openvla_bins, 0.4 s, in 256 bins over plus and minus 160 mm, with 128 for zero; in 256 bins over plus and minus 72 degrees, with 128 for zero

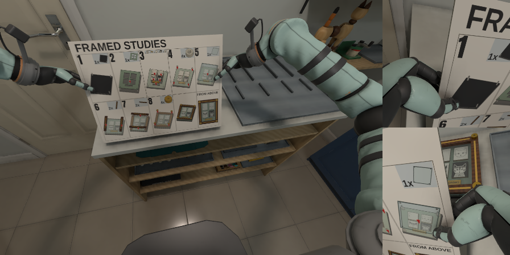R 82 -168 486, -78 59 23, -5 -42 91, 0, tips 12 31 104, 19 41 105, 4 42 104. L -291 -115 429, 81 37 46, 32 38 -87, 0, tips 12 -32 104, 20 -42 104, 3 -43 105. Base. Head -12 42. Camera 461, 4 -60 -80

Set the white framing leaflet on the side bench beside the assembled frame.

128 136 139 128 128 128 0 128 128 128 128 128 128 128 128 128 127 136 139 128 128 128 0 128 128 128 128 128 128 128 128 128 128 128 128 128 128
